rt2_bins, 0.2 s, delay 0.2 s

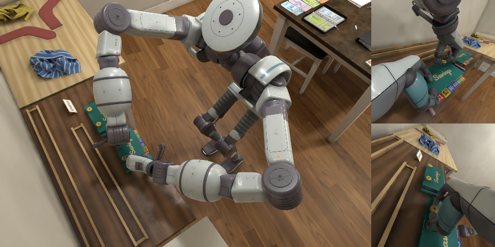R 706 -103 26, 1 1 -100, -32 -95 -1, 11, tips 24 35 134, 26 76 135, 9 56 79. L 666 31 24, -35 -53 -77, -84 55 0, 9, tips 25 -38 132, 26 -79 135, 8 -55 92. Camera 874 633 1218, -34 -43 -83, -80 60 1

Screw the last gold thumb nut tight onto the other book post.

0 128 127 129 128 128 149 212 128 123 127 127 135 127 128 127 131 128 128 128 128 128 128 255 128 129 129 128 126 129 128 128 125
